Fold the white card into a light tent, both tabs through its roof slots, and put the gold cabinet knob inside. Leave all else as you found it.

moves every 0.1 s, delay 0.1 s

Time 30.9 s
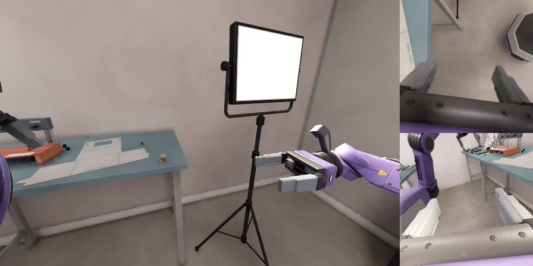C519 R543548321401507489489504599094e621546246 L400539317532590529519524405094e452519264 E508518

hold
B500500503
B500500510
B500500521
B500500532
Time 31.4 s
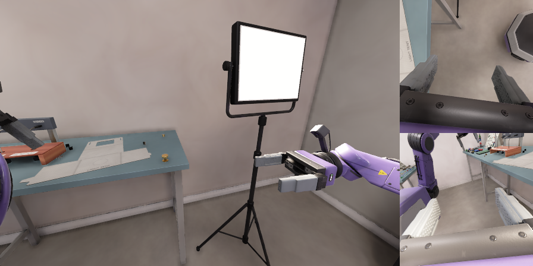C519 R543548321401507489489504599094e621546246 L400539317532590529519524405094e451519264 E508518

R498500500 L498500499 B500500542
B500500551
B500500559
B500500565
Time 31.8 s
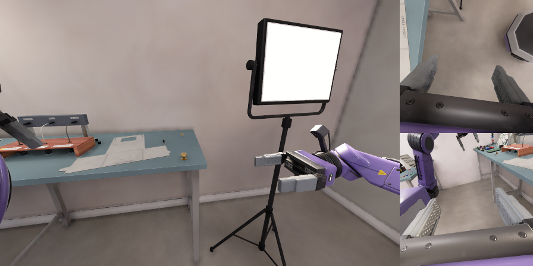C519 R542548321401507489489504599094e621546246 L399539317532590529519524405094e451518264 E508518

R499500500 L499500499 B500500570
B500500575
B500500578
B500500580
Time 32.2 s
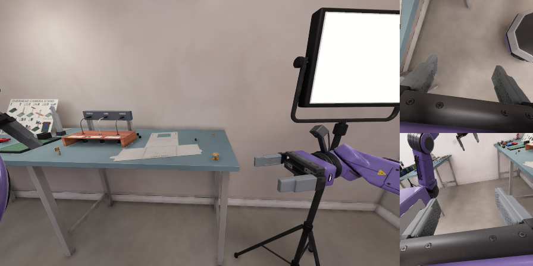C519 R542548321401507489489504599094e621546246 L399539317532590529519524405094e451518264 E508518

B500500580
B500500578
B500500575
B500500572
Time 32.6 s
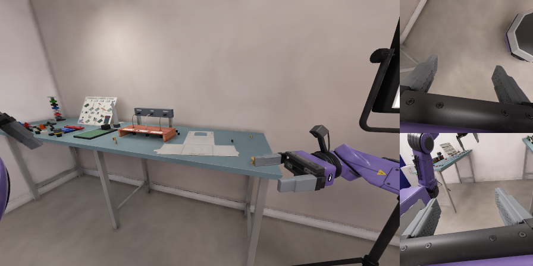C519 R542548321401507489489504599094e621546246 L399539317532590529519524405094e451518264 E508518

B500500567
B500500559
B500500551
L501500500 B500500543
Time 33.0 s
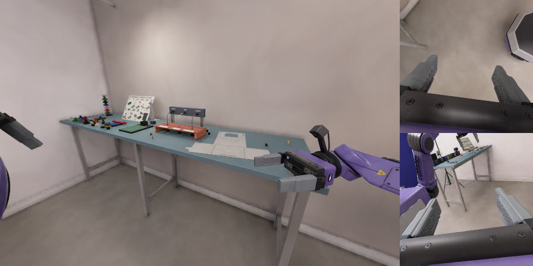C519 R542548321401507489489504599094e621546247 L399539317532590529519524405094e451518264 E508518

B500500534
R501499500 L501500501 B500500523
B500500512
R502500499 L502499501 B502500503
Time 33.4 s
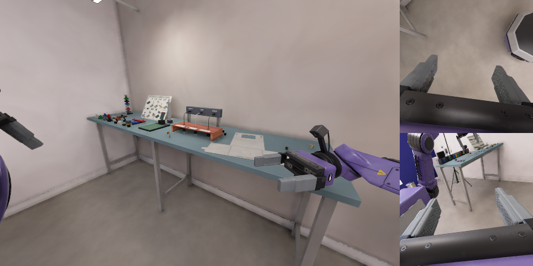C519 R542548321401507489489504599094e621546246 L399539317532590529519524405094e452518264 E508518

B509500499
L501500501 B520500496
R501501503 B532500494
B543500492
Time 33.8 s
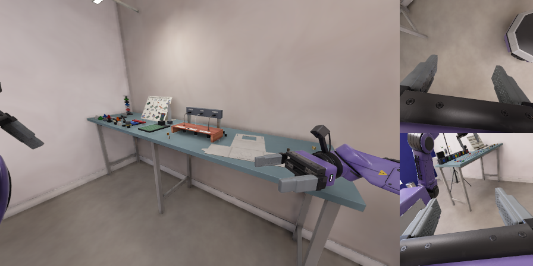C518 R543548321401507489489504599094e621546247 L400539317532590530519524405094e452519265 E508518

B551500491
B558499490
B562499489
B565499490
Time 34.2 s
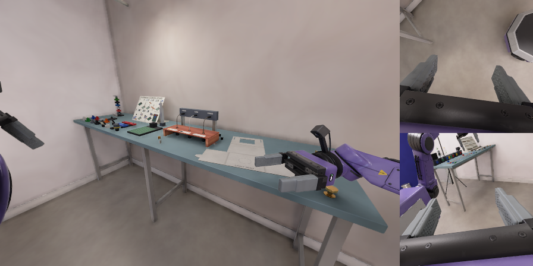C519 R543548321401507489489504599094e621546246 L400539317532590529519524405094e452519264 E508518

B566500491
B565500490
B562499489
B556499489
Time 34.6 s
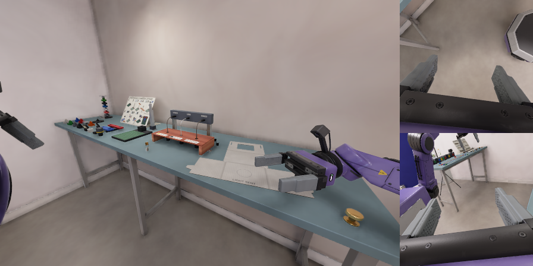C519 R543548320401507489489505599094e621546246 L400540317532590529519524405094e452518264 E508518

B549500493
B540500496
B530500495
R499499498 B519500496
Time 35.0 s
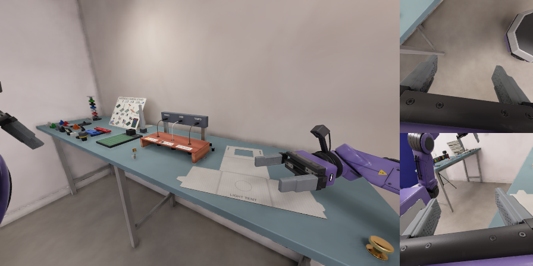C519 R543548320401507489489505599094e621546246 L400540317532590529519524405094e452518263 E508518

hold
hold
hold
hold
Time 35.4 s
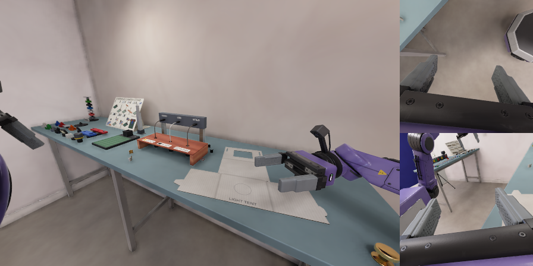C518 R543548321401507489489504599094e621546247 L400539317532590529519524405094e452519265 E508518

hold
hold
R500496499e500497500 L500496499e500497500
R500490499e500491500 L500491499e500491500
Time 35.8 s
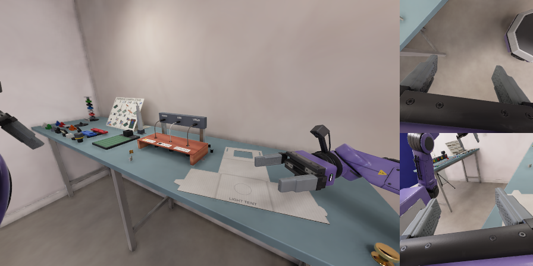C519 R543548321401507489489504599094e621546246 L400539317532590529519524405094e452518264 E508518

R500483500e500483500 L500483500e500483500
R500477500e500477500 L500477500e499477499
R500471500e499474500 L500470500e497473497
R500470500e499473500 L500470500e497473497
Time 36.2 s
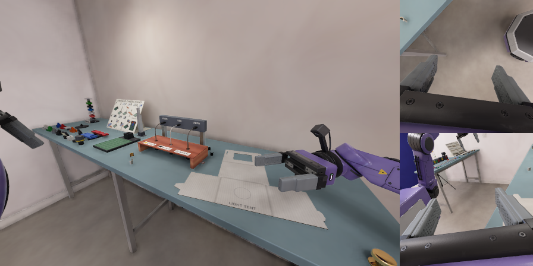C519 R543547321401507489489504599094e621546246 L400539317532590529519524405094e451518263 E508518

R500470500e499473500 L500470500e497473498
R500472500e500474500 L500472500e499474499
R500473500e500474500 L500473500e499474500
R500476500e500475500 L500476499e501475501
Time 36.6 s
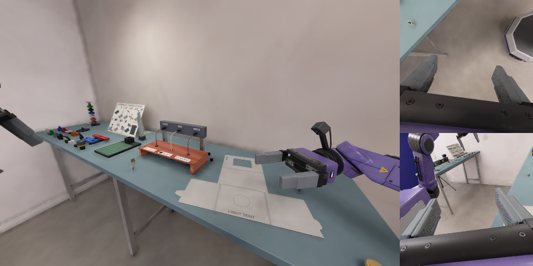C519 R543546321401507489489504599094e621545246 L400537317532590529519524405094e450518263 E508518

R500476500e500475500 L499476499e500475501
R500476500e500475500 L500476500e500475500
R500475500e500475500 L500475500e500475500
R500475500e500475500 L500476500e501475500
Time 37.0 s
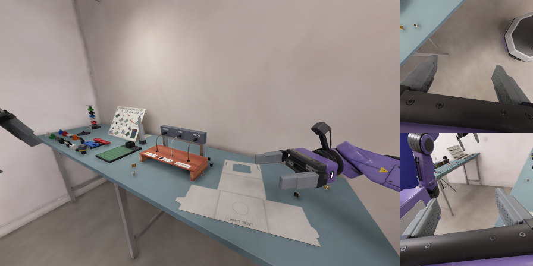C519 R543546321401507489489504599094e621545246 L400538317532590529519524405094e450518263 E508518

R500475499e500475500 L500475500e501475501
R500475500e500475500 L500475500e500475501
R500476500e500475500 L500475500e500475500
R500477500e501476500 L500477500e501475501
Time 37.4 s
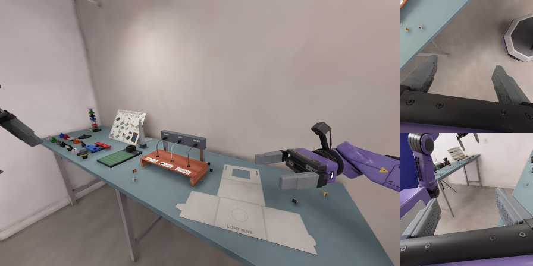C519 R543546321401507489489504599094e621545246 L400538317532590529519524405094e450518263 E508518

R499481500e501477500 L500482500e504477504
R500488500e501484500 L500488500e504484504
R500495500
hold
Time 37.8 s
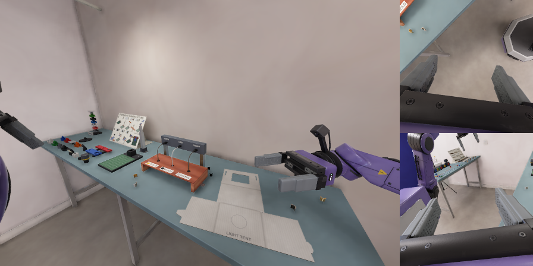C519 R543548321401507489489504599094e621546246 L400540317532590529519524405094e452519264 E508518

hold
hold
E499502
E493519
E484546
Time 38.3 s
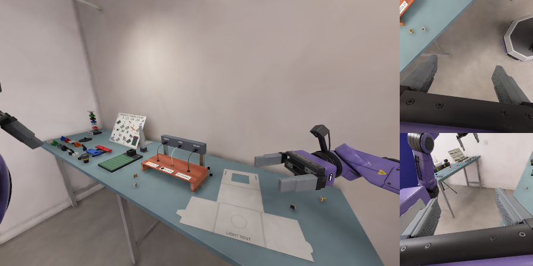C520 R542548321401507488488504599094e621545247 L399539316532590529520524405094e451518264 E508519

E474573
E470585
E474574
E484547
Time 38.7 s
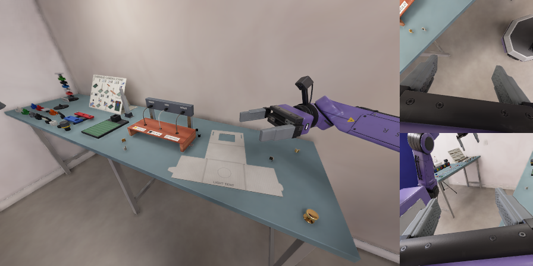C538 R531540326403507477478504597094e618537262 L389531306529590533530524408094e447510260 E502537

hold
hold
hold
hold
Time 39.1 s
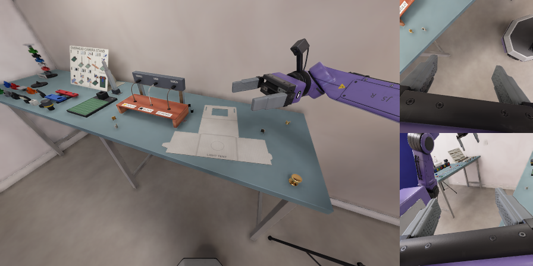C542 R529538328403507475475504597094e617536265 L387529304528590533532524408094e446508259 E500542

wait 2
L500500500
L500501502
L501502506501500499500
L502503512503500498500
L503505518505501497500e497500500
L505507524506501496500e496500500
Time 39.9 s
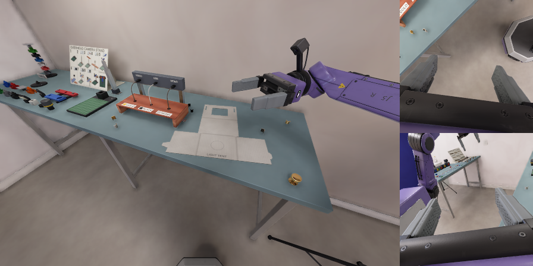C542 R529538328403507475475504597094e617536265 L388530307529589535532525409094e446509260 E500542

L506509531507501495500e495500501
L508510537508500494500e495501502
L509512542510499493500e494501503
L510513547511499493500e494501503
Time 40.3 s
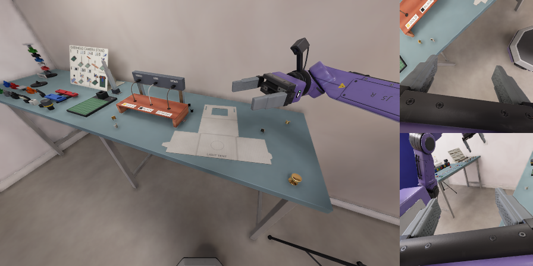C542 R529538328403507475475504597094e617536265 L390533318535584542533531411094e444509260 E500542

L512514551513499492500e493501504
L513515555513498492500e492501504
L515517558514497492500e492502504
L516518561514495493500e492502504
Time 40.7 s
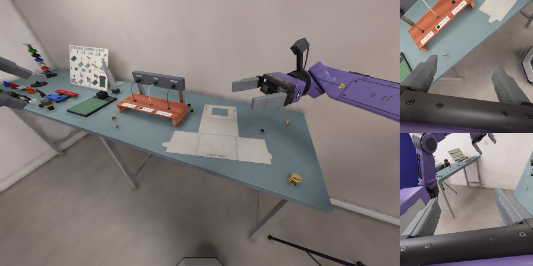C542 R529538328403507475475504597094e617536265 L394539336542573554538540417094e441509262 E500542

L518518562514494493500e492502504
L520519562514493494500e492502504
L522520561514492495500e491502503
L524520559513491496500e491503503
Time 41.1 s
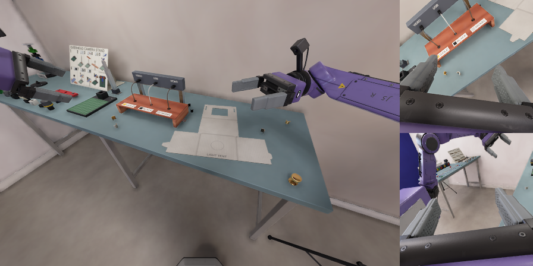C542 R529538328403507475475504597094e617536265 L400545358543559568547550427094e438510263 E500542

L526520557512490497500e491503503
L528520554511489498500e491502503
L530520550510488499500e491502503
L531520544509487500500e491502502
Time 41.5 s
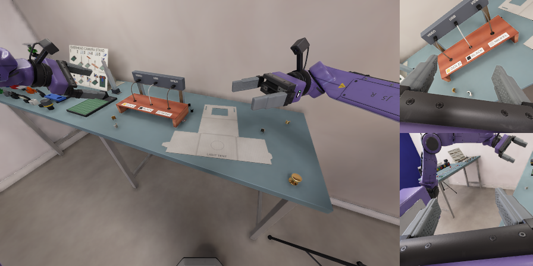C542 R529538328403507475475504597094e617536265 L409552378536548580556557440094e434511265 E500542

L533519538508486502500e491502501
L535516532506486503500e491502501
L535514525505486504500e490502501
L534511519503486505500e489503501
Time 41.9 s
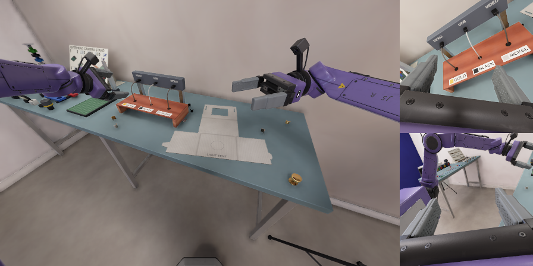C542 R529538328403507475475504597094e617536265 L421559391522541589564563455094e431512266 E500542

L531509513502486506500e487504502
L525506508500486507500e485505503
L517505503499485506500e483506504
L508505499497484506500e480508505
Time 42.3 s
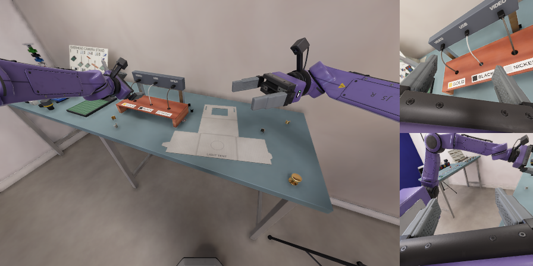C542 R529538328403507475475504597094e617536265 L431562396503540592565569468094e426514266 E500542

L499503496496484506500e477510505
L491502492494483505500e475512506
L483503489492483504500e474513505
L478504485490483503500e474515505
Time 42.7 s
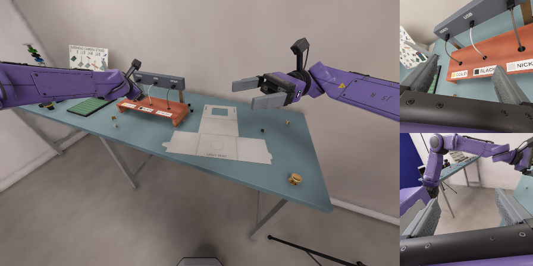C542 R529538328403507475475504597094e617536265 L431563395483544588566572477094e418518268 E500542

L474505482489484501500e474516504
L473506480488484500500e475516504
L473507478487485499500e477516503
L475507476486487498500e479515502
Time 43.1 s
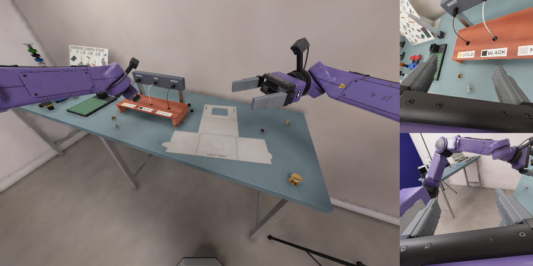C542 R529538328403507475475504597094e617536265 L422565388466555576569570480094e409523269 E500542

L477507475486488497500e480515501
L480507475487489497500e482514501
L482506476488491497500e484513500
L485506478489492496500e487511500
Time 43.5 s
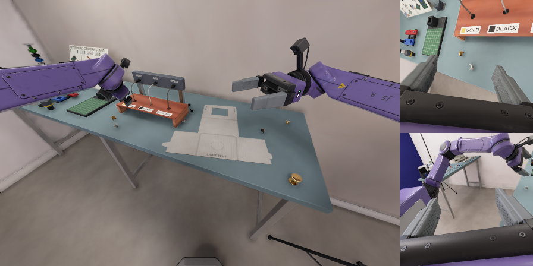C542 R529538328403507475475504597094e617536265 L414567380459567561574564479094e402528269 E500542

L488504480490494496500e489509499
L490504483492495496500e491508500
L492503486493496497500e493507500
L495502489495497497500e495505500
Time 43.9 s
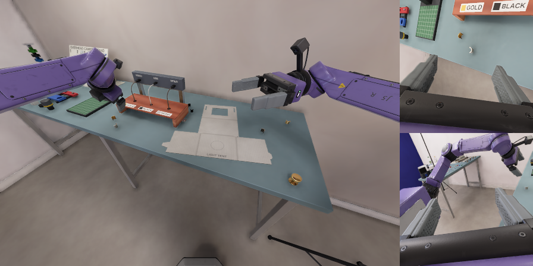C542 R529538328403507475475504597094e617536265 L410569373458576550578558478094e398531269 E500542

L497501493496498498500e497503500
L498501496
L499500498499499500500
hold
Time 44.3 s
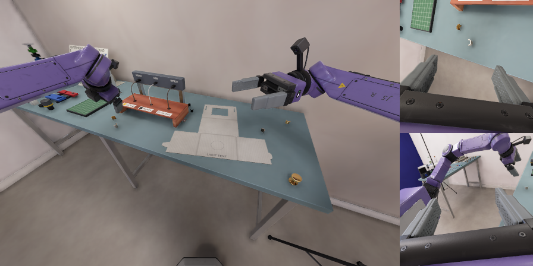C542 R529538328403507475475504597094e617536265 L409569371459579546580555477094e397532269 E500542

L500500500
hold
R500500500500500500466 L500500500500500500466
R500504502501502500500 L503502499500500499500
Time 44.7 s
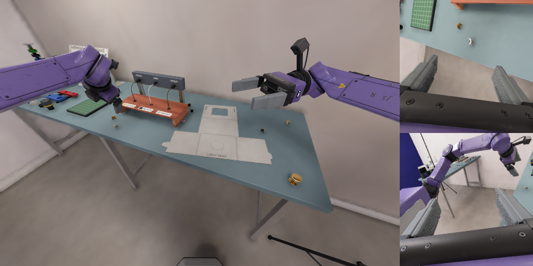C542 R529538328403507475475504597082e617536265 L409569370458579546580555478079e398532269 E500542

R501509506502505500500 L508505497501500497500
R502519513503510500500 L518510493501499494500
R504529521504516501500 L528515490502499491500
R506539528505522501500 L538521486502499487500
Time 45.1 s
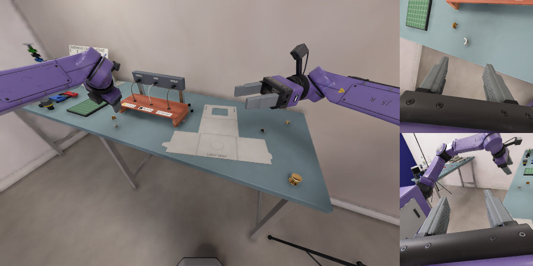C542 R529544332401507485485501599060e619537264 L414572369463580547584551479060e396533269 E500542

R509547534505527501500 L546526484503499484500
R512550537503531501500 L552528482503499482500
R515550537501533502500 L554529481504498481500
R518547535498534502500 L555529480503498481500
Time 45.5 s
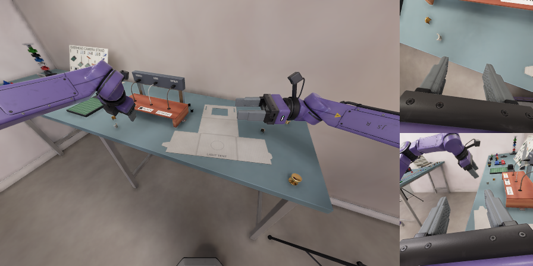C542 R532560344402505520520497598060e625543260 L431582363479584550592534482060e393537268 E500542

R521545532495533502500 L555528480503498481500
R523542527491533502500 L555527480503499481500
R524539522488532501500 L556526481504499481500
R525536516485531500500 L553527482504499482500
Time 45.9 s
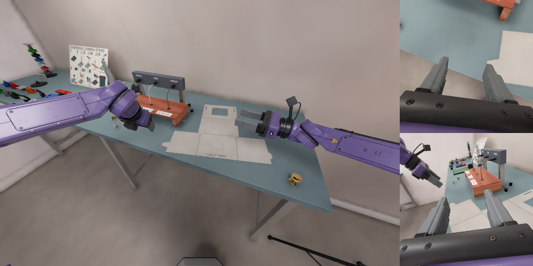C542 R540575354417506556556506583060e631553255 L451591356496585553598513486060e391542270 E500542

R525535510483529499500 L547528484503499483500
R526533505481527498500 L537531487502499486500
R528531500479526497500 L527533491502499490500
R528526496478526496500 L516534495501500494500
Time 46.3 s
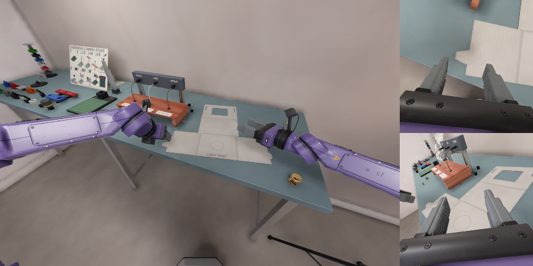C542 R549587357440522577580520557060e635567251 L465602352510582556599497488060e390546274 E500542

R526523491477525495500 L507531497
R525521486476524493500 L502523499
R525519481475522491500 L500513499
R525516477474521490500
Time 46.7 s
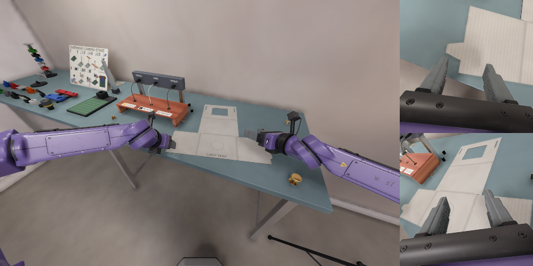C542 R558594353466548581594525525060e636566249 L467611351512582556599494487060e391550276 E500542

R525512473474520489500
R523511470475518488500
R520512470477516488500
R517517475481513489500
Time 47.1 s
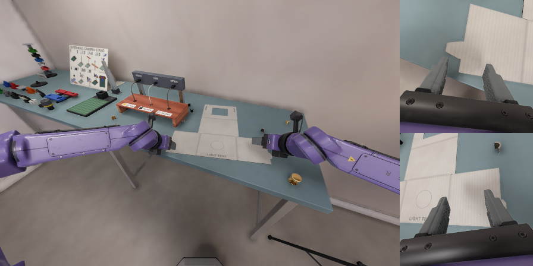C542 R566599343491573568599515498060e634560250 L467611351512582556599494487060e391550276 E500542

R513523481486509492500
R509527488491506495500
R505529493495503497500
R502523497
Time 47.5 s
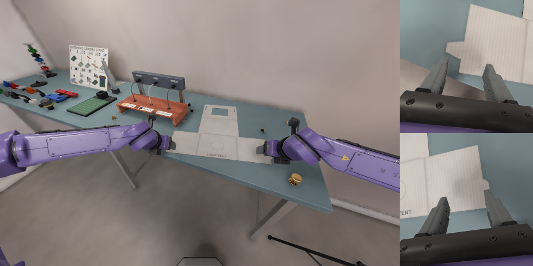C542 R570607338502581558599506488060e633558252 L467611351512582556599494487060e390550276 E500542

R500514499
hold
hold
hold
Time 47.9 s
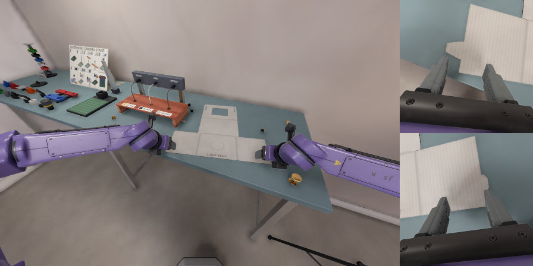C542 R570611338503582558599505487060e633558253 L467611351512582556599494487060e391550276 E500542

R503500501 L502500502
R506501502500501500500 L505501505
R509501503 L508501507
R510502504500501500500 L509501508500501500500
R507504503 L507503506
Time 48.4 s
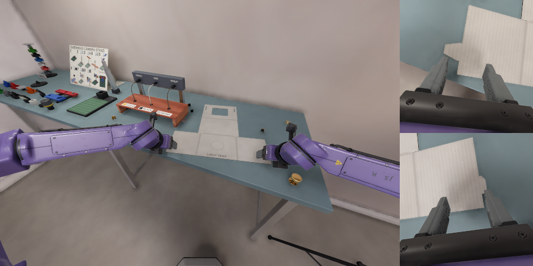C542 R572611338503582558599505487060e634559252 L468611353512582556599494487060e393549278 E500542

R503506502 L504506503
R499510500 L503511500
R497512500 L503513499
R496512500 L503512499
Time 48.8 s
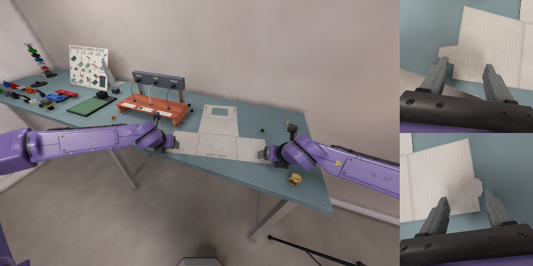C542 R573614339503582557599505486060e634560253 L470614354512582556599494486060e394550280 E500542

R496508501 L504508500
R495505501 L505505499
R494502501 L505502499
R494501501 L505501499
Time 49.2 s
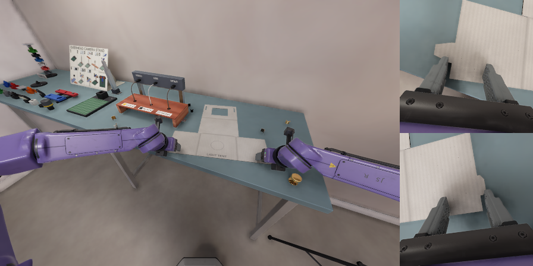C542 R572616340504582558599505486060e633559255 L471616354512582556599495486060e395551281 E500542

R494500501 L505500500
R496496501 L504496500
R497490501 L503490500
R496480501 L505481499
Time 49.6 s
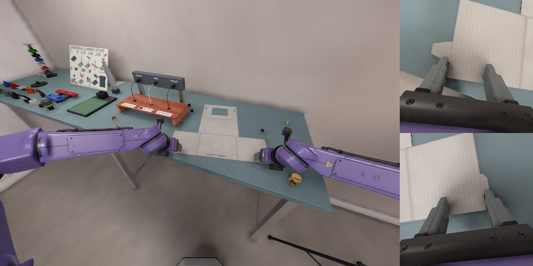C542 R571616339504582557599505486061e632557255 L472616353512582556599495487061e396550281 E500542

R493472500 L507473498
R490468500 L510467498
R487466502 L513465498
R484467502 L516466497
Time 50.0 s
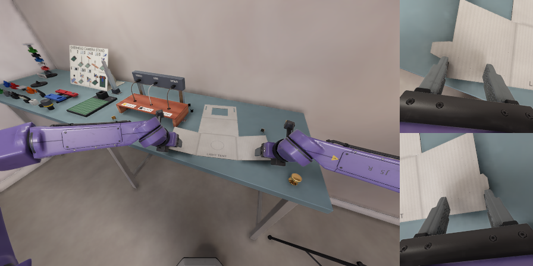C542 R569606340505582557599504486061e631553256 L474607353511582556599496487061e397546280 E500542

R483470503 L517471497
R488482502 L513482498
R494495501 L506495499
R503509500 L498510501
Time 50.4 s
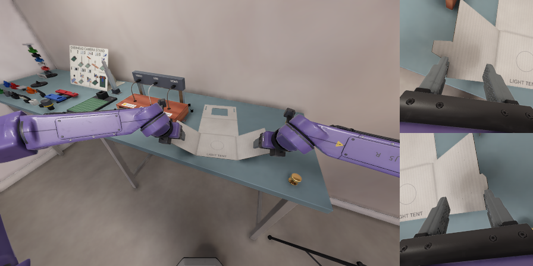C542 R565597340505582557599504486061e629549257 L478597353511582556599496487061e400542280 E500542

R509520499 L491521502
R513528498 L488528502
R514530498 L487529502
R513525498 L487525502
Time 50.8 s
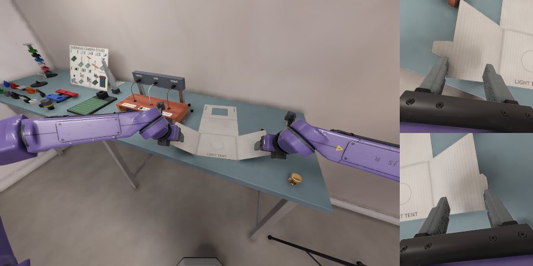C542 R568604340504582558599505486060e631554255 L475604353512582556599495486060e397546280 E500542

R512519498 L488519501
R508513496500500503500 L491514499500500497500
R503510494501500506500 L495510496499500494500
R499506493501500510500 L498506494499500490500
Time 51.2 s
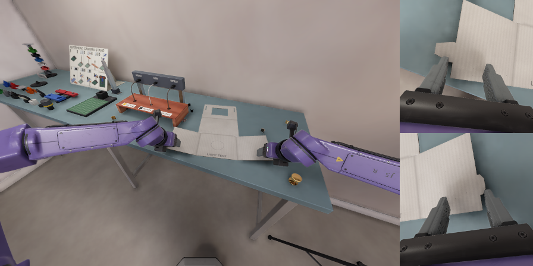C542 R572610339502582558599507486060e634560251 L471610353514582556599493486060e393550278 E500542

R496501494502500513500 L501501493498500487500
R493492496502500512500 L505492494498500488500
R491483499502500510500 L508484496498500490500
R489476501501500507500 L511477498499500493500
